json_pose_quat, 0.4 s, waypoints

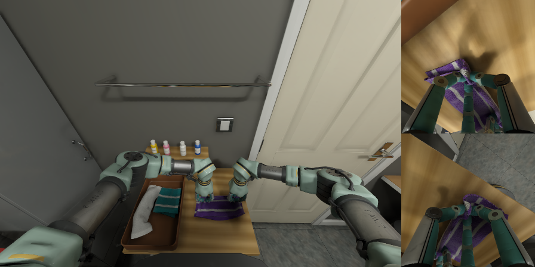R 491 -181 27, 0 0 -100, -100 1 0, 6, tips 0 -13 144, 5 5 145, -12 4 146. L 493 -18 26, 0 0 -100, 100 -1 0, 6, tips 0 12 143, 6 -6 145, -12 -6 146. Base. Head 0 35. Camera 116 -2 709, 82 0 -58, 0 -100 0
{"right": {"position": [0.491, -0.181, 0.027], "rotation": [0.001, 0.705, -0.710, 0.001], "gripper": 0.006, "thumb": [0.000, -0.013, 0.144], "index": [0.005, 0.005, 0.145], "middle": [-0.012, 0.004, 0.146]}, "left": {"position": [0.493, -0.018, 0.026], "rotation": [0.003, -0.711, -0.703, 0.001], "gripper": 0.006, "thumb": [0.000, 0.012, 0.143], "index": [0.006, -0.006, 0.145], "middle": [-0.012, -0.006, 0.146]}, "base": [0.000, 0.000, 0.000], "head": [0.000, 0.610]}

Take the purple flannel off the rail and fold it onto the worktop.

{"right": {"position": [0.501, -0.181, 0.027], "rotation": [-0.002, 0.704, -0.710, 0.004], "gripper": 0.000, "thumb": [0.000, -0.003, 0.138], "index": [-0.009, -0.005, 0.133], "middle": [0.009, -0.005, 0.134]}, "left": {"position": [0.501, -0.016, 0.024], "rotation": [0.000, -0.711, -0.703, -0.001], "gripper": 0.000, "thumb": [0.000, 0.002, 0.139], "index": [-0.010, 0.006, 0.133], "middle": [0.009, 0.005, 0.133]}, "head": [-0.002, 0.610]}
